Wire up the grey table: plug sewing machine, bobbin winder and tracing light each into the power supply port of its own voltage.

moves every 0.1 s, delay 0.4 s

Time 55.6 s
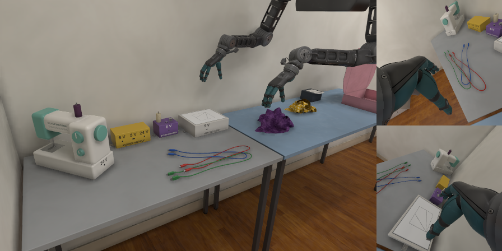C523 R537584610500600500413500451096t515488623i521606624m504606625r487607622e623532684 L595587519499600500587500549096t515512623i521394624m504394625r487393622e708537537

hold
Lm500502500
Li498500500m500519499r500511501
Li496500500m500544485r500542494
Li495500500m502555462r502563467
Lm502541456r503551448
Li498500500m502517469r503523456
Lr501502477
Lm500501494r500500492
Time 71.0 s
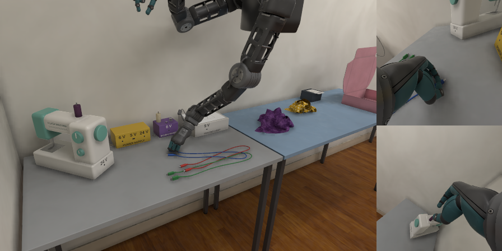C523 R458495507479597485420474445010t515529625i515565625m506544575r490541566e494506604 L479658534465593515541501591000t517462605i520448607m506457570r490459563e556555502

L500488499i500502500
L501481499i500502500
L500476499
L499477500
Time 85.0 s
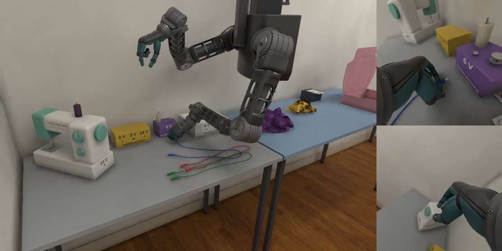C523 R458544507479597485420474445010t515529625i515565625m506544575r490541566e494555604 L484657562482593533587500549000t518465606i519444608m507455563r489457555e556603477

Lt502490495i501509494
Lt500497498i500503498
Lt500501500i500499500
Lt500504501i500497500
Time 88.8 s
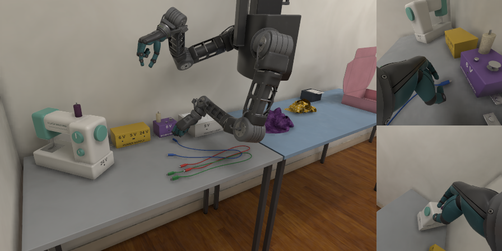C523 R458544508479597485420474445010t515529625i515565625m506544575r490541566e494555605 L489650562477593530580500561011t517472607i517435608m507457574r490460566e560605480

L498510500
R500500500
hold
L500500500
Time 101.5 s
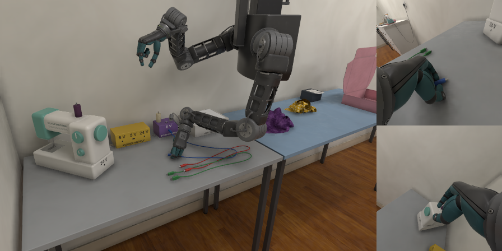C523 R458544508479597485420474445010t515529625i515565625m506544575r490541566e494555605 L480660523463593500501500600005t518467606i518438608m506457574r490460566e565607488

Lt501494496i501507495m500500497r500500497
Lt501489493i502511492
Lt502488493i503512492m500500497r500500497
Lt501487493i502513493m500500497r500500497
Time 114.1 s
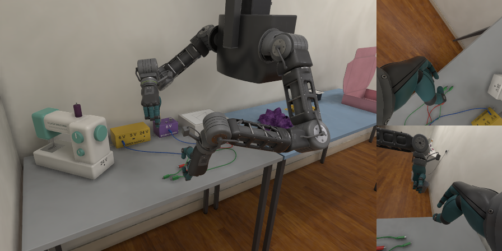C523 R471591465513598487501486401011t515529625i515565625m506544575r490541566e466578581 L494616438456542579496411545013t517473606i518433608m506456574r490460566e602593440

R497552513505482498500 L503499499502499500500
R497545510505484499500
R498538506504487499500
R498528502503490500500
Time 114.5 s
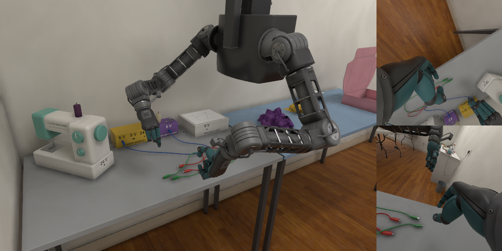C523 R470615473520598499530493405011t515529625i515565625m506544575r490541566e469581583 L507611435443522579496403524013t517473606i518433608m506456574r490460566e613594446

R499520501502493500500
R500510500501496501500
R500504500
hold
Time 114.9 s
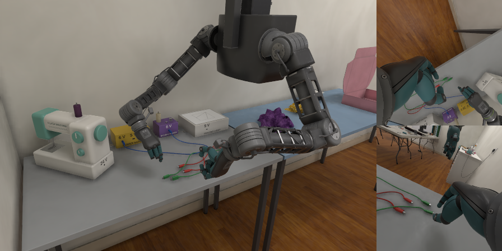C523 R469638479522597512554498416011t515529625i515565625m506544575r490541566e472582576 L508610434441519579496402521013t517473606i518433608m506456574r490460566e614594447

hold
R503503497
R506508495
R511512492
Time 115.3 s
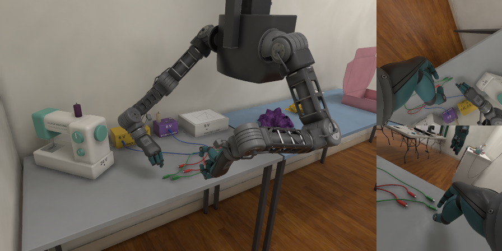C523 R469643479521597516560500420011t515529625i515565625m506544575r490541566e473582572 L508610434441519579496402521013t517473606i518433608m506456574r490460566e614594447

R513514490
R511515491
R509515493
R504513496500501500500
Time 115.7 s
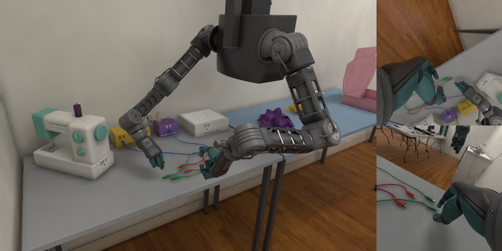C523 R470645478520597516560500420011t515529625i515565625m506544575r490541566e474582570 L508610434441519579496402521013t517473606i518433608m506456574r490460566e614594447

R502510499
R500506500
R500502500
hold
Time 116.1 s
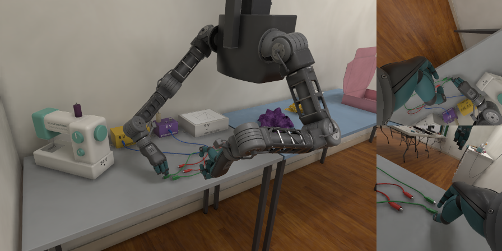C523 R475652474521597516560500420011t515529625i515565625m506544575r490541566e477583566 L508610434441519579496402521013t517473606i518433608m506456574r490460566e614594447

hold
hold
R500502501
R500505501
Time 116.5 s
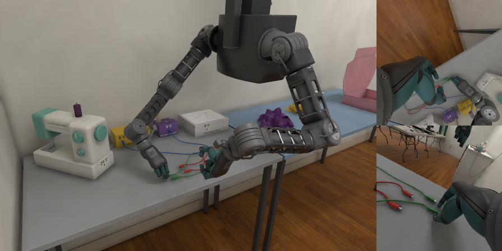C523 R475654474521597515559500419011t515529625i515565625m506544575r490541566e478584565 L508610434441519579496402521013t517473606i518433608m506456574r490460566e614594447

R500507500
R500506499
R500505499
R500500500
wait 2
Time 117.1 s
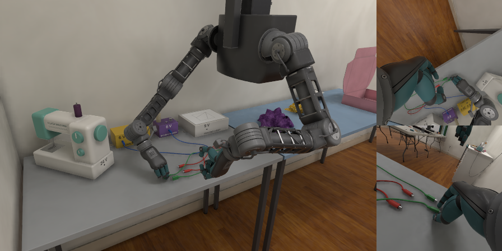C523 R475655474521597516559500419011t515529625i515565625m506544575r490541566e479584564 L508610434441519579496402521013t517473606i518433608m506456574r490460566e614594447

hold
hold
hold
Rt500502500i500499500
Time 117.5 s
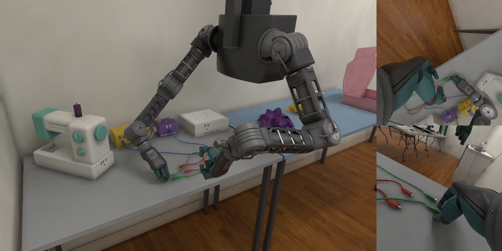C523 R475656474521597516559500419011t515529625i515565625m506544575r490541566e479584564 L508610434441519579496402521013t517473606i518433608m506456574r490460566e614594447

Rt499506500i500495500
hold
Rt500505500i501495500
R500500500t500505500i501495500
Rt500505500i501495500
Rt500505500i500494500
Rt500502499i500498499
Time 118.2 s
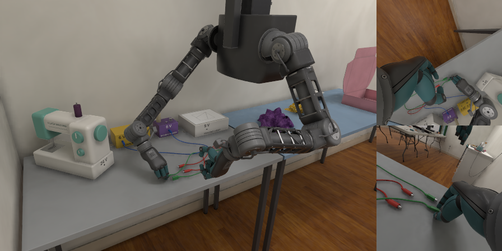C523 R475656474521597516559500419005t515533625i515561626m506544575r490541566e479584564 L508610434441519579496402521013t517473606i518433608m506456574r490460566e614594447

Rt501512495i502488495m500500498r500500498
Rt502523490i504478489m500500497r500500497
Rt503528487i505473486m500500497
R500500500m500500497r500500497
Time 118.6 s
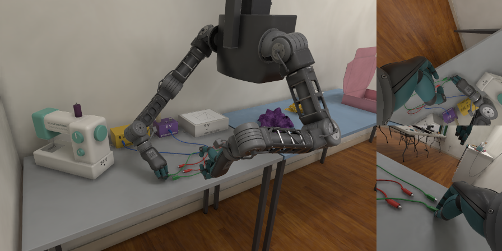C523 R475656474521597515559500419000t515537625i516557626m506544575r490541566e479584564 L508610434441519579496402521013t517473606i518433608m506456574r490460566e614594447

Rt505526488m500500497r500500497
Ri504474487m500500497
Rm500500497r500500497
hold
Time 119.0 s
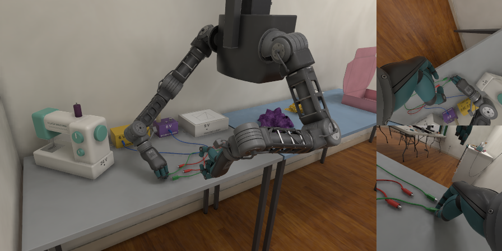C523 R475656474521597515559500419000t514539624i518555625m506544572r490541563e479584564 L508610434441519579496402521013t517473606i518433608m506456574r490460566e614594447

Rt507526488m500500497r500501497
R500494500
R500484500m500500497r500501498
R500472498498505499500 L496503505
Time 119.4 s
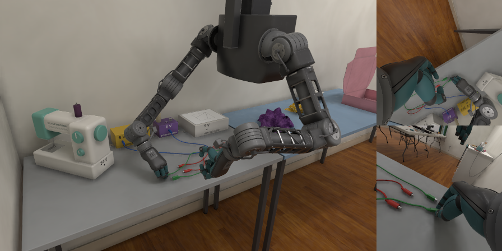C523 R475656474521597515559500419000t513539624i517555625m506544568r490541559e479584564 L508610434441519579496402521013t517473606i518433608m506456574r490460566e614594447

R501463495495511497500m500501498r500501499 L489507513
R502461494493516495500 L481512525
R503464492491519495500 L474516535
R503470492491518496500 L469519540
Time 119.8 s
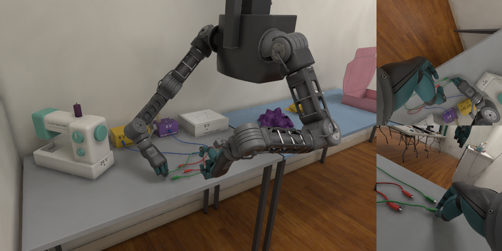C523 R475651474521597515559500419000t513539624i517555625m506544565r490542557e478584565 L508610434441519579496402521013t517473606i518433608m506456574r490460566e614594447

R503476493493516497500 L468520541
R502482494494512497500 L471519537
R502486495495509498500 L476516531
R502492497497506499500 L481512524
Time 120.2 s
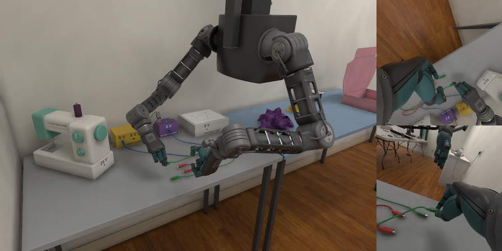C523 R476637471527596501541489409000t513539624i517555625m506545564r490543556e476587577 L501615444442519579496402521013t517473606i518433608m506456574r490460566e610597450

R501496499t508526488m500500499 L486509518
L491505511
hold
hold
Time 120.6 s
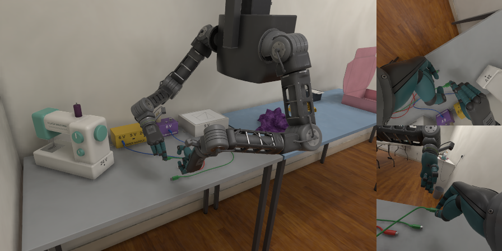C523 R477628467530594486521479405000t513539624i517555625m506545564r490543556e478590583 L489623461442519579496402520013t517473606i518433608m506456574r490460566e603601456

hold
hold
hold
hold
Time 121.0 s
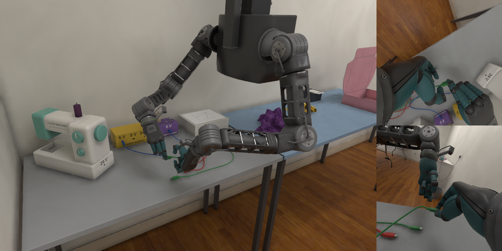C523 R477628467529594485520479404000t514539624i517555625m506545563r490543556e478590584 L485625465441519579496402521013t517473606i518433608m506456574r490460566e600602458

hold
hold
L498503503500498501500
L496506506501496502500
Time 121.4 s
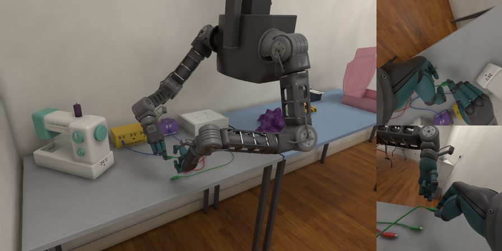C523 R477628467529594485520479404000t515539624i517555625m506545563r490543556e478590584 L485625465441519579496402521013t517473606i518433608m506456574r490460566e600602458

L494510511501494503500
L492511513501493503500
L491510514501493504500
L490507511501493504500
L491504508501494503500
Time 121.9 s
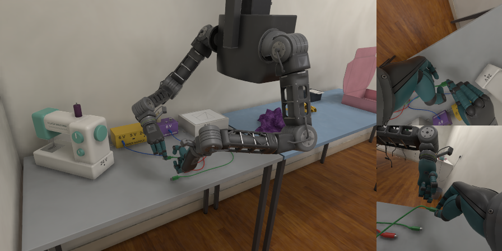C523 R477628467529594485520479404000t515539624i517555625m506545563r490543556e478590584 L485626466439518577496402520013t517473606i518433608m506456574r490460566e601603460

L493501506500495502500
L496501503
hold
Lr500500501
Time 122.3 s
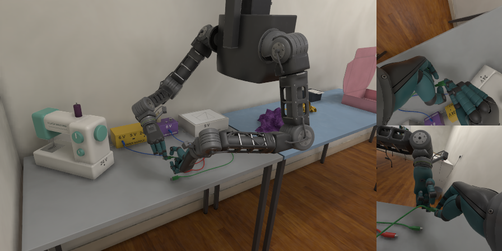C523 R477628467529594485520479404000t515539624i517555625m506545563r490543556e478590584 L481630471431513571500402518013t517473606i518433608m506456574r490460566e602605467

Lt500495500i500505500
hold
Li500505500
Li501505500
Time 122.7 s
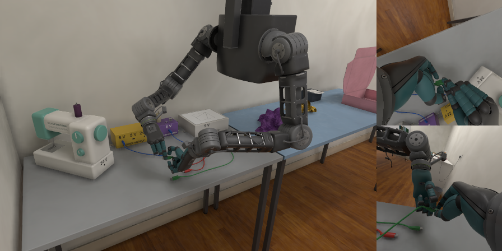C523 R477628467529594485520479404000t515539624i517555625m506545563r490543556e478590584 L479630472428512568501402518013t517473606i518433608m506456574r490460565e602606469

Li501505500
Lt501498500i501505500
Lt500497500i500505500
Rt508526488 Lt501496498i501505497r500500499
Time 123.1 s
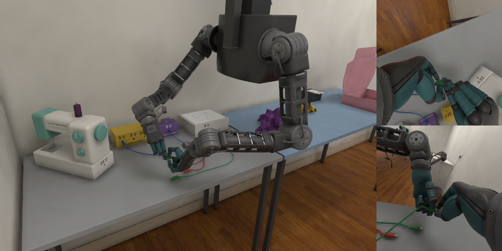C523 R477628467529594485520479404000t515539624i517555625m506545563r490543556e478590584 L479630472428512568501402518006t517468607i518438608m506456574r490460566e602606469

Lt501487493i502513492m500500497r500500497
Lt503479487i505520486
Lt503478487i502521485m500500497r500500497
Lm500500497r500500497
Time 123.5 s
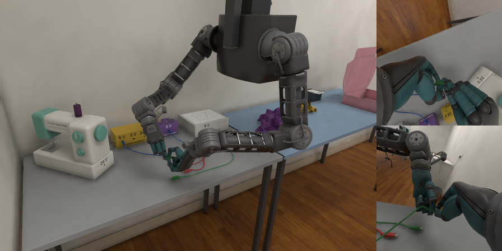C523 R477628467529594485520479404000t515539624i517555625m506545563r490543556e478590584 L479630472428512568501402518002t517467607i518443609m506456574r490460566e602606469

Lm500500497
Li505522484m500500497r500500497
Lm500500497
Lt504478486m500500497r500499497
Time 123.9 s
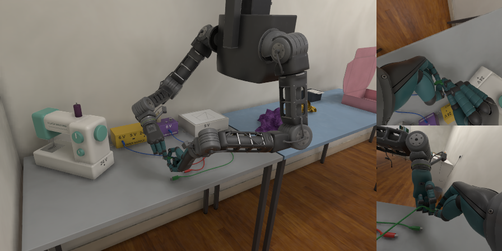C523 R477628467529594485520479404000t515539624i517555625m506545563r490543556e478590584 L479630472428512568501402518001t517465606i519443609m506456571r490460563e602606469

hold
Lm500500497r500499498
hold
Rt506520492i504480491 Lm500499498r500499498
